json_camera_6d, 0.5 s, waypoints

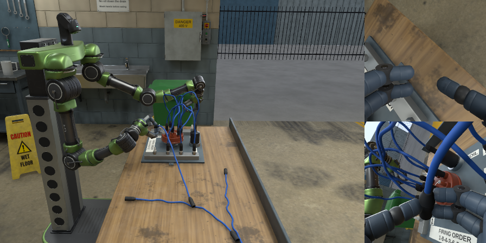R -132 26 1471, 68 -3 74, 24 95 -19, 9, tips 0 -11 127, 12 16 129, -12 14 131. L 37 -68 1901, -54 76 36, 70 18 69, 26, tips 0 22 130, 12 -21 130, -12 -21 130. Base. Camera 750, 1 -93 -36
{"right": {"position": [-0.132, 0.026, 1.471], "rotation": [0.695, -0.304, -0.652, 0.242, 0.952, -0.186], "gripper": 0.009, "thumb": [0.000, -0.011, 0.127], "index": [0.012, 0.016, 0.129], "middle": [-0.012, 0.014, 0.131]}, "left": {"position": [0.037, -0.068, 1.901], "rotation": [-0.458, -0.625, 0.632, 0.705, 0.179, 0.687], "gripper": 0.026, "thumb": [0.000, 0.022, 0.130], "index": [0.012, -0.021, 0.130], "middle": [-0.012, -0.021, 0.130]}, "base": [0.000, 0.000, 0.000]}

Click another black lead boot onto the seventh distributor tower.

{"right": {"position": [-0.112, 0.006, 1.567], "rotation": [0.563, -0.733, -0.381, 0.362, 0.633, -0.684], "gripper": 0.000, "thumb": [0.000, 0.005, 0.118], "index": [0.012, -0.002, 0.118], "middle": [-0.012, -0.007, 0.115]}, "left": {"position": [0.036, -0.068, 1.901], "rotation": [-0.452, -0.628, 0.633, 0.708, 0.179, 0.683], "gripper": 0.026, "thumb": [0.000, 0.022, 0.130], "index": [0.012, -0.021, 0.131], "middle": [-0.012, -0.020, 0.130]}, "base": [0.000, 0.000, 0.000]}
